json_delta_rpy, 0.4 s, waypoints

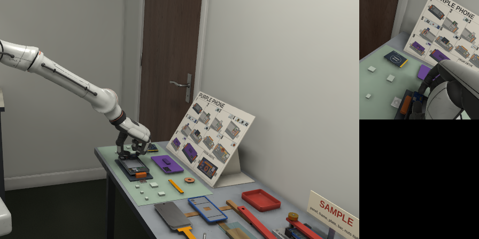R 662 -67 810, 4 16 -99, 96 -27 0, 10, tips 25 44 155, 25 87 157, 9 64 92, -15 60 81, -31 58 74. Base. Camera -102 -1286 1395, 61 75 -28, 79 -61 8

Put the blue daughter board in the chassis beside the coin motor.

{"arm": {"grip": 0.11, "thumb": {"thumb_x": 0.3, "thumb_y": -3.2, "thumb_z": 0.0}, "index": {"index_x": 0.0, "index_y": 4.9, "index_z": 0.0}, "middle": {"middle_x": 0.0, "middle_y": -1.0, "middle_z": 5.0}, "ring": {"ring_x": 0.0, "ring_y": -2.0, "ring_z": 3.0}, "little": {"little_x": 1.0, "little_y": -2.0, "little_z": 3.0}}, "base": {"forward": -0.1, "left": 0.1, "turn_left": 0.0}}
